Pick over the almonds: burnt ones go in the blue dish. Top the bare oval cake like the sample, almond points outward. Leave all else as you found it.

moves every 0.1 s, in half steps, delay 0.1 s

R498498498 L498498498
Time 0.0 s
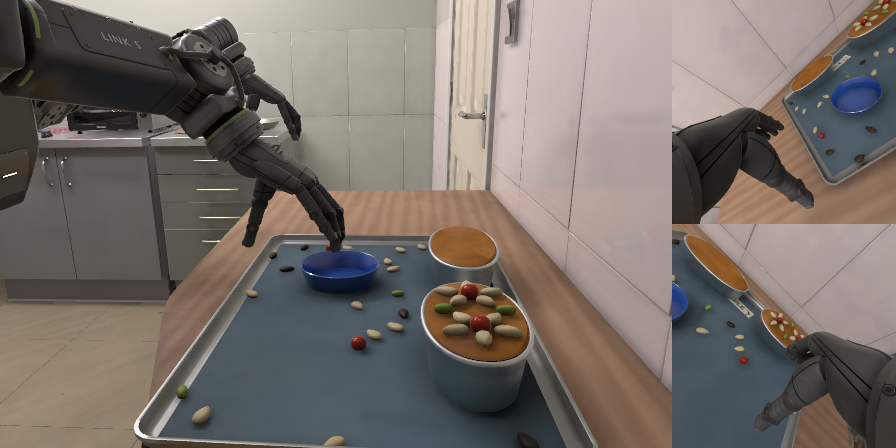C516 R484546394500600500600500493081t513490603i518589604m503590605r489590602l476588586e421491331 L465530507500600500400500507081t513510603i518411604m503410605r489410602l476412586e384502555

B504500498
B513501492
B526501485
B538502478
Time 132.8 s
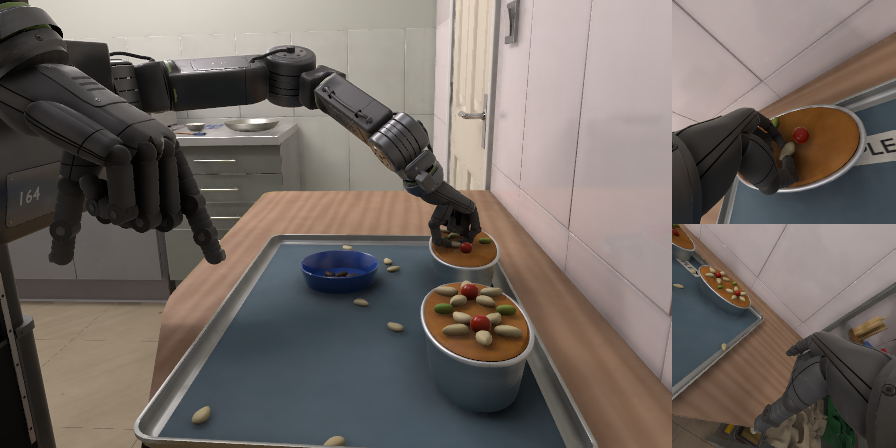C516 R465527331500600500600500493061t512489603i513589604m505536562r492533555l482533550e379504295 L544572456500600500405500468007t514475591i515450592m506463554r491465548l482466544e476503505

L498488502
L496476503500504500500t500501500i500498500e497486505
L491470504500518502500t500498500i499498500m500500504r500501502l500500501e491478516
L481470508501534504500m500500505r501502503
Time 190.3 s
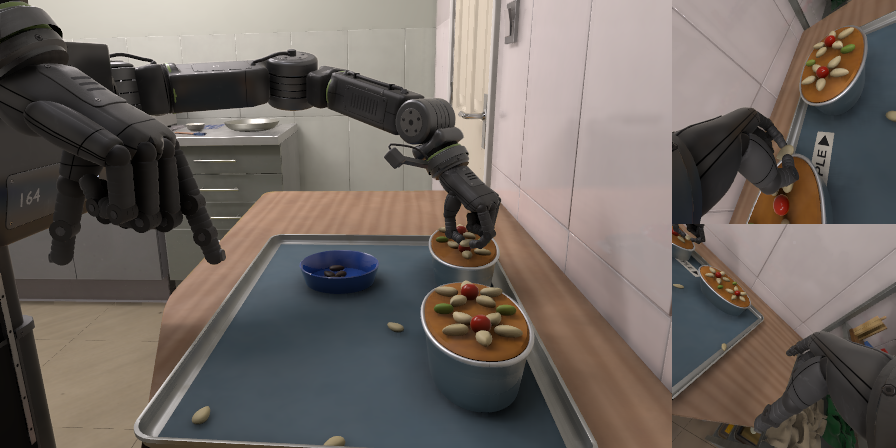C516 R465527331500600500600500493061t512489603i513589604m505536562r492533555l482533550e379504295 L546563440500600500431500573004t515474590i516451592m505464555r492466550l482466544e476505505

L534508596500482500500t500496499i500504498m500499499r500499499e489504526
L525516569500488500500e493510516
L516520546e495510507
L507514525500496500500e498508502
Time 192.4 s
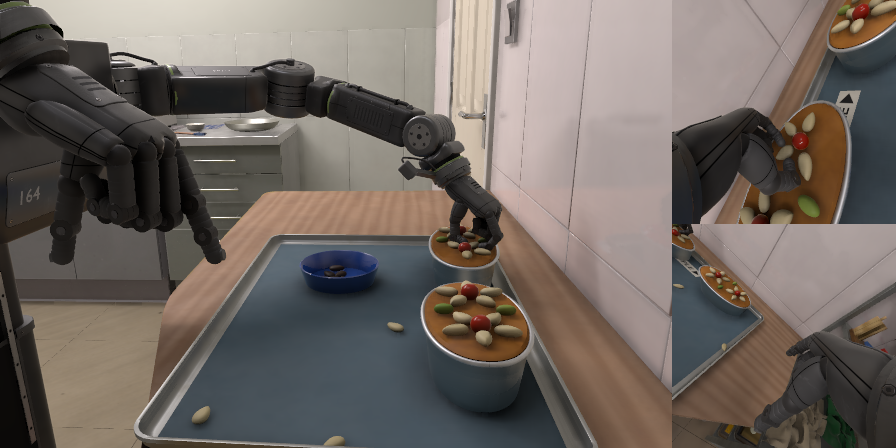C516 R465527331500600500600500493061t512489603i513589604m505536562r492533555l482533550e379504295 L552571454499600500423499563012t514478590i515446591m505463554r492465549l482466544e474509509

L467460465505532495500i500499500m500501505
L449474444507552493500m500500505r500502503l501502503
L437490432506566491500t500502500i500498500m500500505r500502503e503506495
L432506427506576491500r500501503l501502503e504516489
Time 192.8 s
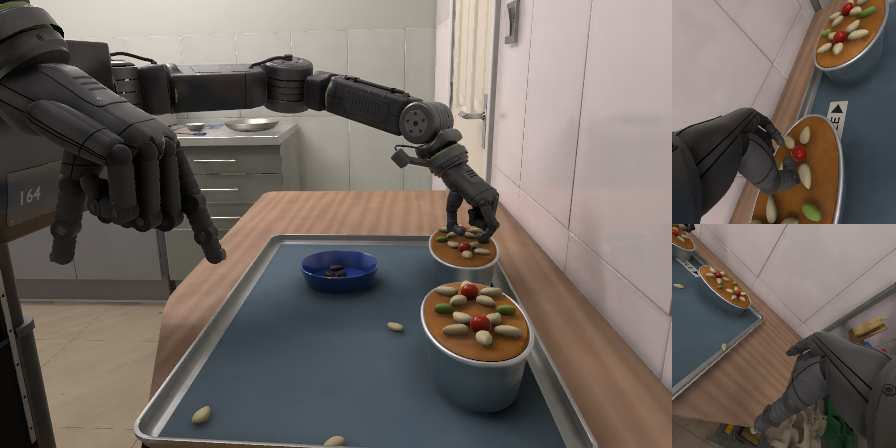C516 R465527331500600500600500493061t512489603i513589604m505536562r492533555l482533550e379504295 L548566449502600502433500574010t514477590i514445591m505464558r492466551l482466546e474507510

L432514429506580489500m500500503e509520482
L434520431504582489500r500500502l500500501
L438522436502582487500
L438524436500582488500l500499501
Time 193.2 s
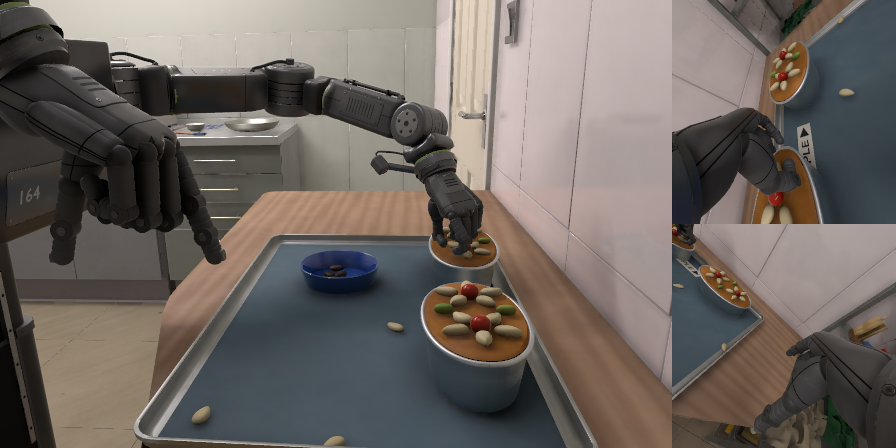C516 R465527331500600500600500493061t512489603i513589604m505536562r492533555l482533550e379504295 L537568436511599504476499597013t514479590i514443591m505463562r492467554l482468549e475511507

L438526436499582486500r500499501
L437528434497582486500e511532461
L435530435496580487500
L437532434496574489500l500500501
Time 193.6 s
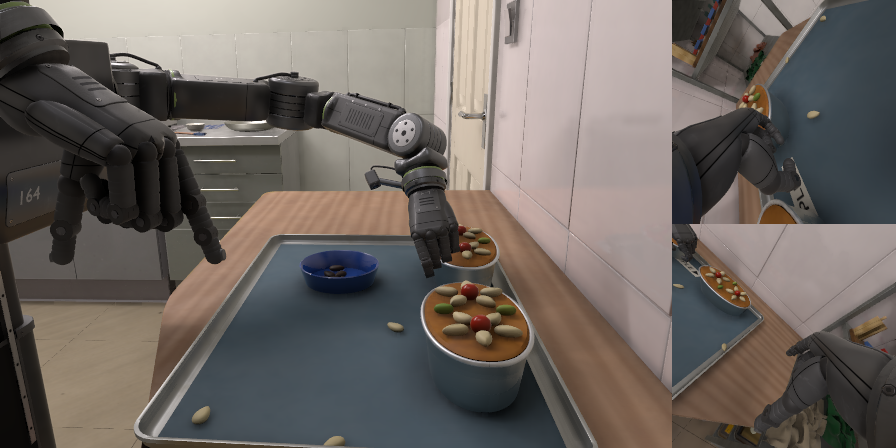C516 R465527331500600500600500493061t512489603i513589604m505536562r492533555l482533550e379504295 L528572427518598498516499599013t514479590i514443591m505463562r492466555l482467549e477515503

L440534438494566489500
L450534450495552493500
L463532466495536495500
L478522482497520496500
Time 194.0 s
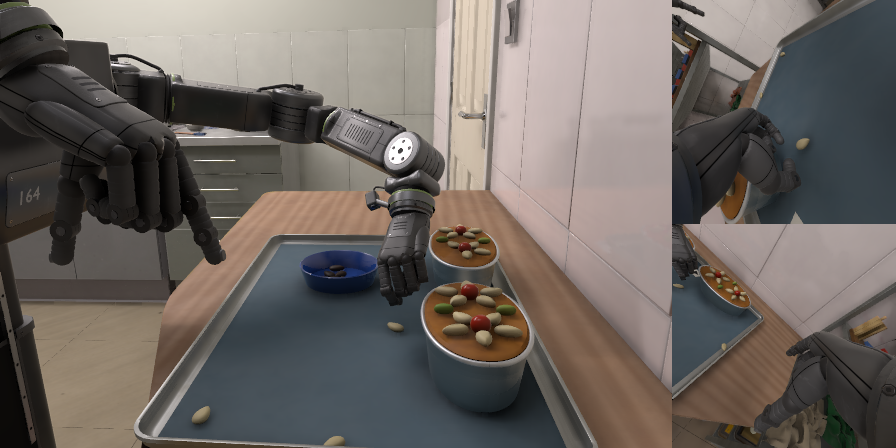C516 R465527330500600500600500493061t512489603i513589604m505536562r492533555l482533550e379504295 L518578415521597487555500584013t514479590i514443591m505463562r492466555l482468550e478522495

hold
hold
hold
hold
